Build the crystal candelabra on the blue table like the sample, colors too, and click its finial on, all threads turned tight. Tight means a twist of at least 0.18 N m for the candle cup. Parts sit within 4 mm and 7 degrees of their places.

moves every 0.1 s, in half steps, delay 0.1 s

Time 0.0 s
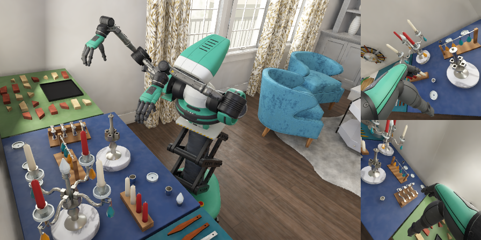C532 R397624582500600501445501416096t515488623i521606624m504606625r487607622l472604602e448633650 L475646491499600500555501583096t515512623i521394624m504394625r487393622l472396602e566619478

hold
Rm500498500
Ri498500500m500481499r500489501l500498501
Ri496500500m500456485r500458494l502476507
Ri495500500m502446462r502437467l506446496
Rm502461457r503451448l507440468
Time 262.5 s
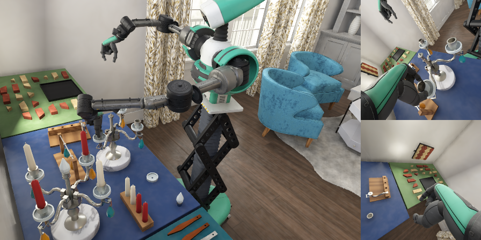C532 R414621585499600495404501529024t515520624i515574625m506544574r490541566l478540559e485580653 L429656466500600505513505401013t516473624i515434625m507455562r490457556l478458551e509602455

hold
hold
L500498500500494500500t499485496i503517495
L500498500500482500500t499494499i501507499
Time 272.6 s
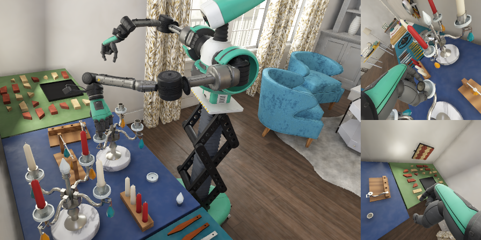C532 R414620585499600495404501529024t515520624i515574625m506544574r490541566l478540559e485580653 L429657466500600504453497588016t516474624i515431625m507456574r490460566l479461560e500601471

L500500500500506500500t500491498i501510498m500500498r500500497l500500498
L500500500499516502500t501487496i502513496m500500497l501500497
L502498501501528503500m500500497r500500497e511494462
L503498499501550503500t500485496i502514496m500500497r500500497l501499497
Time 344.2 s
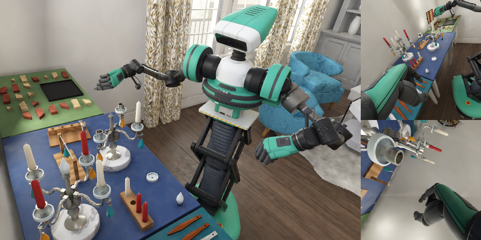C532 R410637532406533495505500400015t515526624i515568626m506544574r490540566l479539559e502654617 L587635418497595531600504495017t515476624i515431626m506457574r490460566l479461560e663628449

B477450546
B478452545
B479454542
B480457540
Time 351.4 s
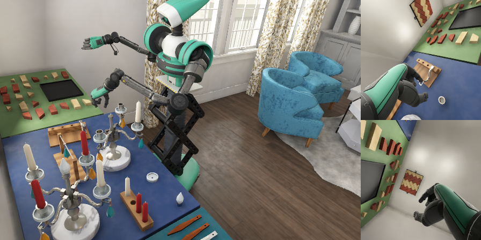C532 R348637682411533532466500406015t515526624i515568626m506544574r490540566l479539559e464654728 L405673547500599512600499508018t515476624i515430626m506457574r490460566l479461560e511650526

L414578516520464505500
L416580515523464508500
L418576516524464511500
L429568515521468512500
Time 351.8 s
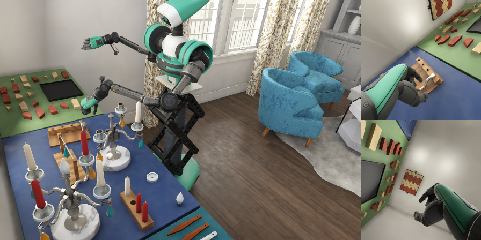C532 R348637682411533532466500406015t515526624i515568626m506544574r490540566l479539559e464654728 L388689551493597525595499531018t515477624i515430626m506457574r490460566l479461560e500654537

L440554513517474512500
L457540508513480511500
L473528505510486508500
L487516502
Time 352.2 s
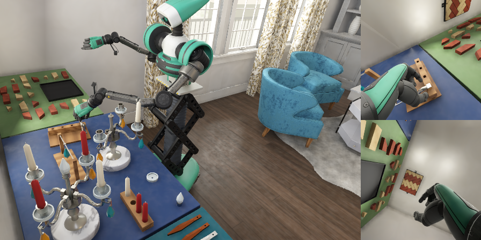C532 R348637682411533532466500406015t515526624i515568626m506544574r490540566l479539559e464654728 L376698554482592534589500546018t515477624i515430626m506457574r490460566l479461560e493657547

L496506501501496503500
hold
hold
hold
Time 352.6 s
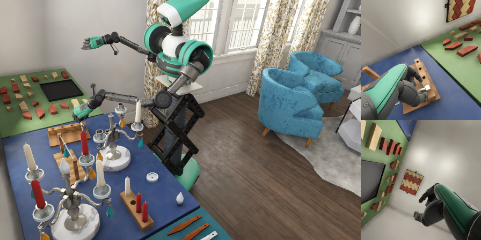C532 R348637682411533532466500406015t515526624i515568626m506544574r490540566l479539559e464654728 L375700555480592535588501548018t515477624i515430626m506457574r490460566l479461560e492657548

L499512502
L496524505502500501500
L495530509
L494528511
L495522509
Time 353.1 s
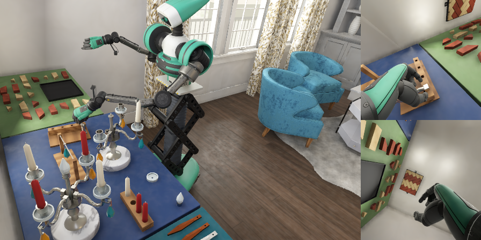C532 R348637682411533532466500406015t515526624i515568626m506544574r490540566l479539559e464654728 L375703555480591535588500548018t515477624i515430626m506457574r490460566l479461560e491657550

L498516506
L499506502
hold
L500500500
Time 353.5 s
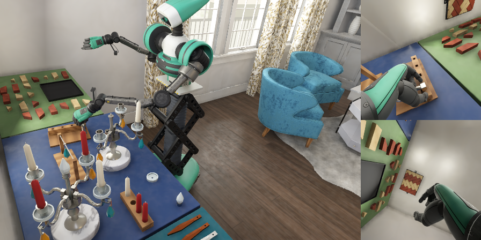C532 R348637682411533532466500406015t515526624i515568626m506544574r490540566l479539559e464654728 L374707557480591535588501548018t515477624i515430626m506457574r490460566l479461560e491658552

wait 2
Lt500495500i500506500
hold
Li500506500
Lt500496500i500506500
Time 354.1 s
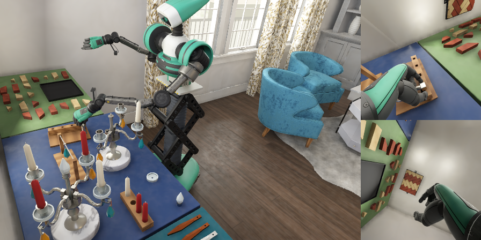C532 R348637682411533532466500406015t515526624i515568626m506544574r490540566l479539559e464654728 L374707557480591535588501548013t515473624i515434626m506457574r490460566l479461560e491658552

Lt500496500i500506500
Lt500496500i501507500
Lt500496500i500502499
Lt500501500i500503499
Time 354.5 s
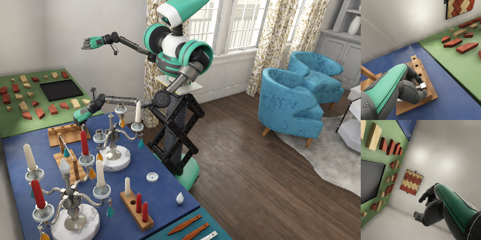C532 R348637682411533532466500406015t515526624i515568626m506544574r490540566l479539559e464654728 L374707557480591535588501548006t515469624i515440626m506457574r490460566l479461560e491658552

Lt501490497i502513496m500500499r500500499l500500499
Lt502479492i504524491m500500497r500500497l500500497
Lt504471488i506530486
Lt503471488m500500497r500500497l501500497
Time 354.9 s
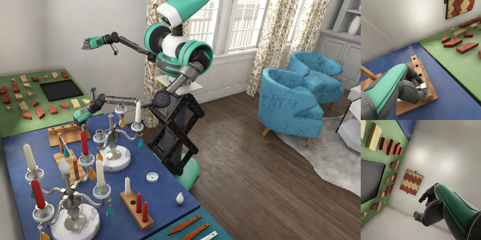C532 R348637682411533532466500406015t515526624i515568626m506544574r490540566l479539559e464654728 L374707557480591535588501548003t515468624i518442626m506457573r490460565l479461558e491658552

L500492500i502529485m500500497r500500497
L500486500t505472488m500500497l501499498
L501478498m500500497r500500497l500500498
L501474498
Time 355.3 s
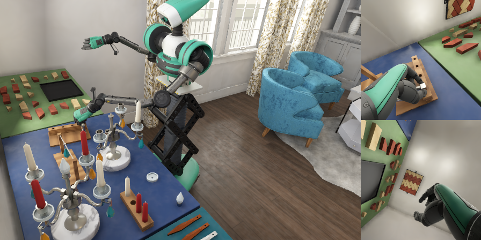C532 R348637682411533532466500406015t515526624i515568626m506544574r490540566l479539559e464654728 L374706557480591535588501548003t514467624i516443626m506456569r490460561l479460555e491658551

L501474498m500500497r500499497l500500498
L500474500
L500474500m500500497l500499498
L500472500r500499498
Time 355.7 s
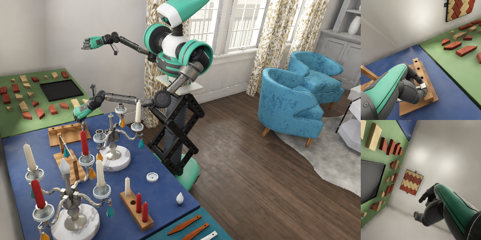C532 R348637682411533532466500406015t515526624i515568626m506544574r490540566l479539559e464654728 L374701556480591535588501548003t515467624i516443626m507456566r490459558l479460553e491657550

L501476498
Lm500499498r499499499l500499499
hold
hold
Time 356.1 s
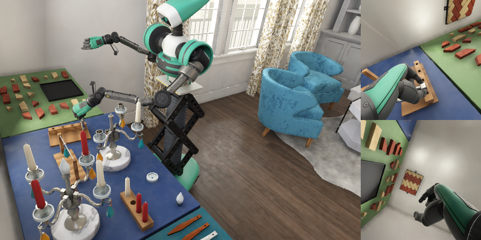C532 R348637682411533532466500406015t515526624i515568626m506544574r490540566l479539559e464654728 L374697556480591535588501548003t515467624i516443626m507456564r490458556l478459551e491657549

L518488510505496493500
L534474523508494488500e517506487
L554456538506494489500
L563448550
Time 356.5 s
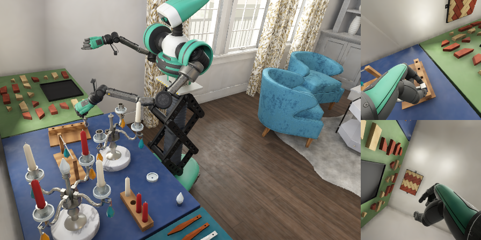C532 R348637682411533532466500406015t515526624i515568626m506544574r490540566l479539559e464654728 L378694559483591538586495551003t515467624i516443626m507455563r490458556l478458551e493657548

L564450548496504505500
L554460538492508510500
L534478523493506508500
L516490510
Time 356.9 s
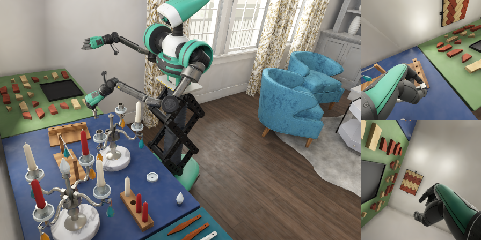C532 R348637682411533532467500406015t515526624i515568626m506544574r490540566l479539559e464654728 L390685567480591535587500549003t515467624i516443626m507455563r490458556l478458551e502662545

L502498501500502500500
L500500500
hold
B499501498
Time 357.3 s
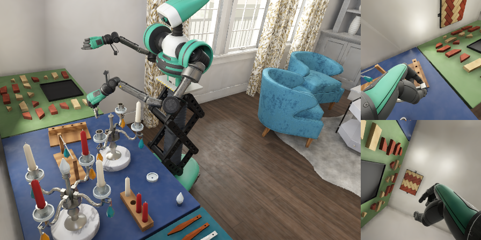C532 R348637682411533532466500406015t515526624i515568626m506544574r490540566l479539559e464654728 L390685568480592535588501548003t515467624i516443626m507455563r490458556l478458551e503663545

B498506494
B496512487
B494520479
B491527472
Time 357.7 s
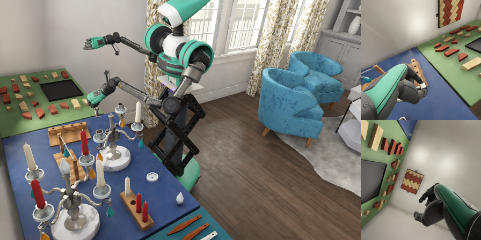C532 R352638684412533534464500407015t515526624i515568626m506544574r490540566l479539559e467654727 L391685569481592535589500546003t515467624i516443626m507455563r490458556l478458551e504663544

B489534465
B487539459
B486543453
B485548449
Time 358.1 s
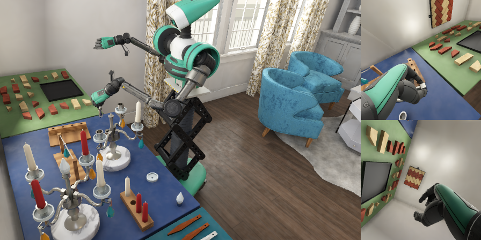C532 R370637691416533542455500411015t515526624i515568626m506544574r490540566l479539559e487654722 L398685572485592537593501537003t515467624i516443626m507455563r490458556l478458551e506663536

B484551445
B484555442
B483557440
B483558439
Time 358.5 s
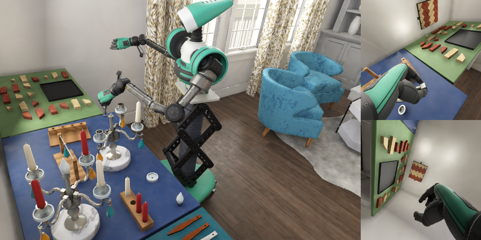C532 R398637697423533555442500419015t515526624i515568626m506544574r490540566l479539559e517654711 L407685576491592539598501522003t515467624i516443626m507455563r490458556l478458551e509663525

B482558439
B483557440
B483555442
B484552444
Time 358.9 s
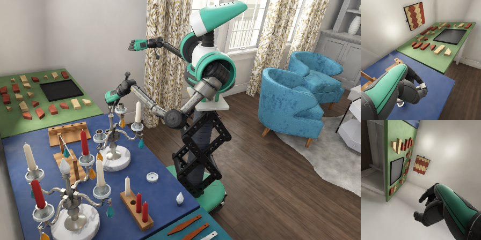C532 R430637699433533567429500430015t515526624i515568626m506544574r490540566l479539559e549654693 L418684578497592540600501505003t515467624i516443626m507455563r490458556l478458551e510663510

B485549447
B486546452
B487540457
B489535463
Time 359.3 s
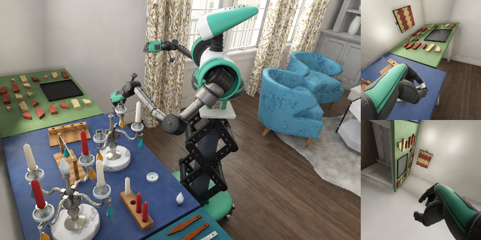C532 R456637697444533576420500440015t515526624i515568626m506544574r490540566l479539559e575654673 L427685579503591540600501491003t515467624i516443626m507455563r490458556l478458551e508663498

B491528470
B493522477
B495515484
L499500504 B497508491
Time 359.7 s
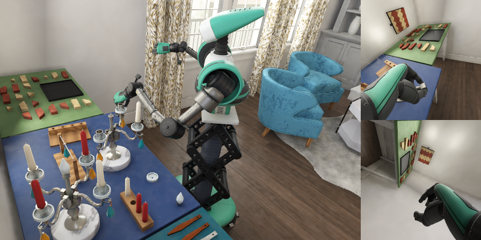C532 R470637694450533580415500447015t515526624i515568626m506544574r490540566l479539559e588654659 L432684578506591540599501483003t515467624i516443626m507455563r490458556l478458551e506663491

hold
hold
hold
hold
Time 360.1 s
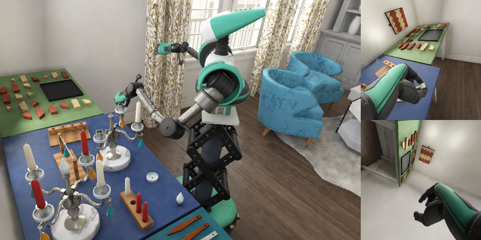C532 R472637694451533581415500448015t515526624i515568626m506544574r490540566l479539559e590654657 L433685579507592540598501482003t515467624i516443626m507455563r490458556l478458551e506663490

hold
hold
hold
hold
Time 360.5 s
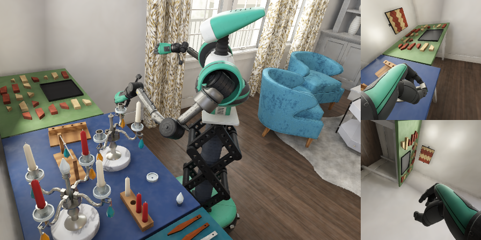C532 R472637694451533581415500448015t515526624i515568626m506544574r490540566l479539559e590654657 L433685579507591540598501482003t515467624i516443626m507455563r490458556l478458551e506663490

L500496500500498500500
L500480500500492500500
L503460499500482500500i505528486r500499500
L503434499500472500500e479482505
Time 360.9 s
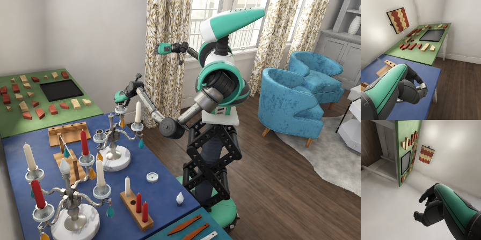C532 R472637694451533581415500448015t515526624i515568626m506544574r490540566l479539559e590654657 L433682579505591540599501486003t515467624i516443626m507455563r490458556l478458551e506663490

L504418499500464500500e466468507
L502404501498460499500e452454511
L504398501498458499500e454454528
L502394501498456499500e452446534
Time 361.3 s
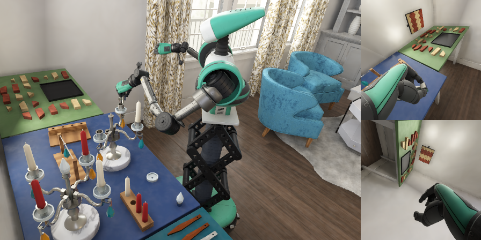C532 R472637694451533581415500448015t515526624i515568626m506544574r490540566l479539559e590654657 L433666579495591540599500510003t515467624i517442626m507455562r490457556l478458551e501658492

L504400501500458500500t505472488i504529486e449432531
L504416501500464500500e452428521
L502436501498472499500e464438519
L500464500498482499500e480462514
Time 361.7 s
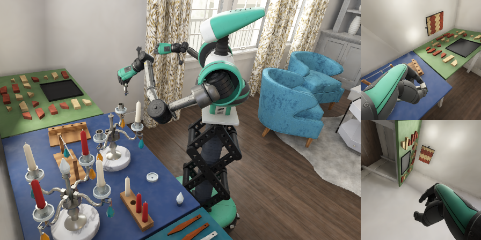C532 R472637694451533581415500448015t515526624i515568626m506544574r490540566l479539559e590654657 L434648579485591538593500537003t515467624i517442626m507455562r490457556l478458551e491645497

L500486500e492484506
hold
hold
hold
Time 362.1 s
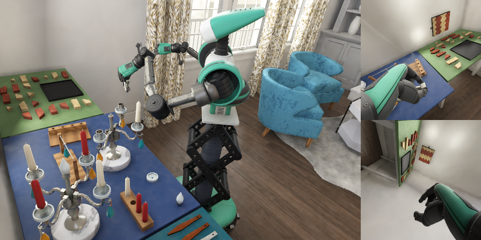C532 R472637694451533581415500448015t515526624i515568626m506544574r490540566l479539559e590654657 L434645579483591537591501542003t515467624i516442626m507455562r490457556l478458551e488641499

Lt506472488 B500501499
B500502495
B500503491
L501498498 B500503490
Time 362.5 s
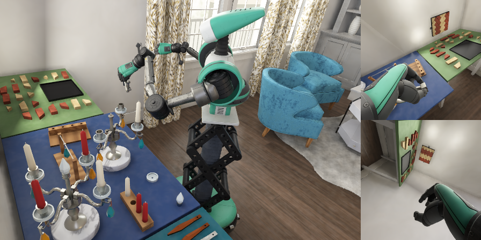C532 R473637694451533581414500449015t515526624i515568626m506544574r490540566l479539559e591654656 L434645580483591537591501541003t516467624i516442626m507455562r490457556l478458551e488641499

hold
B500501498
hold
B500500498
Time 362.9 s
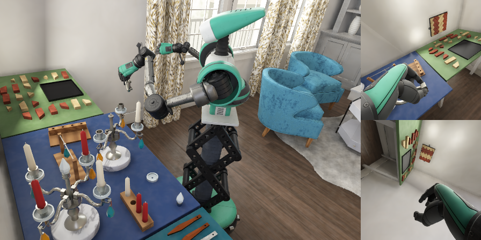C532 R475637694453533582414500450015t515526624i515568626m506544574r490540566l479539559e593654655 L434645580483591537592501540003t517467624i516442626m507455562r490457556l478458551e487641499

B500501498
B500501497
B500502497
B499501496
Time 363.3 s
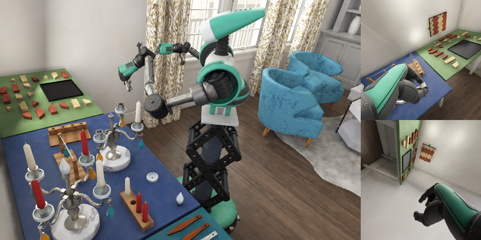C532 R476637695453533582413500450015t515526624i515568626m506544574r490540566l479539559e593654654 L434645581484591537592501539003t517467624i516442626m507455562r490457556l478458551e487641499

B499502495
B500502494
B500502494
B500502494
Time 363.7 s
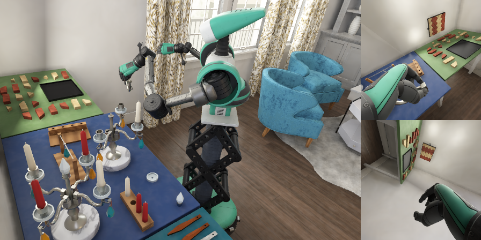C532 R478637695454533583412500452015t515526624i515568626m506544574r490540566l479539559e595654653 L435645582484591537593501538003t517467624i516442626m507455562r490457556l478458551e486641500

B500502493
Lt503472488 B500503493
B500503492
B500503492
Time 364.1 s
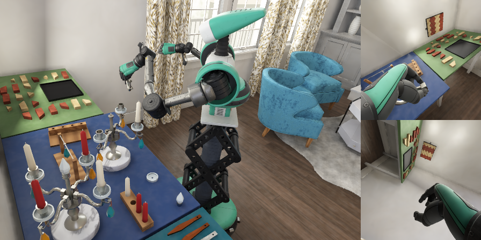C532 R481637696456533583412500453015t515526624i515568626m506544574r490540566l479539559e596654652 L435645584485591538593501536003t517467624i516442626m507455562r490457556l478458551e485641500

B500503491
B499503492
B500503491
B500503491
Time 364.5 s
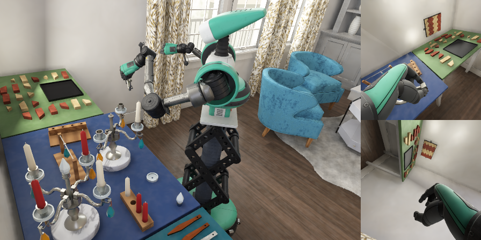C532 R484637697458533584411500455015t515526624i515568626m506544574r490540566l479539559e599654650 L436645585486591538594500534003t517467624i516442626m507455562r490457556l478458551e484641501

B500503490
B499503490
B500503490
B500504491
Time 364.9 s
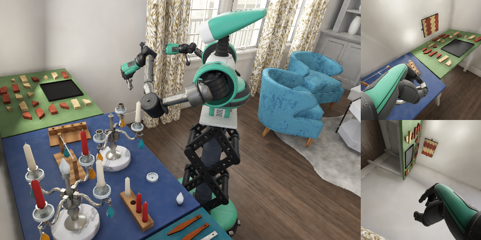C532 R488637697460533586409500458015t515526624i515568626m506544574r490540566l479539559e601654648 L437645588487591538595500531003t517467624i516442626m507455562r490457556l478458551e483641502

B500504491
B500504490
B500503490
B500503490
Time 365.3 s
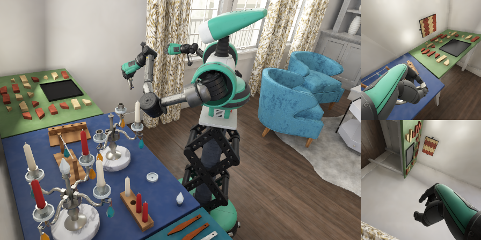C532 R492637698462533587408500460015t515526624i515568626m506544574r490540566l479539559e604654645 L438645589488591539596501529003t517467624i516442626m507455562r490457556l478458551e481641502

B499503491
Lt502472488 B499503491
B500503491
B500503491
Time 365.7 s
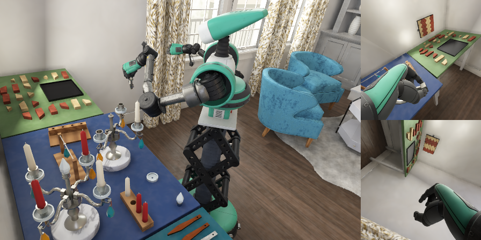C532 R496637699465533588407500463015t515526624i515568626m506544574r490540566l479539559e606654643 L439645591489591539596501526003t516467624i516442626m507455562r490457556l478458551e480641503

B500503492
B500503492
B500503493
B500503493
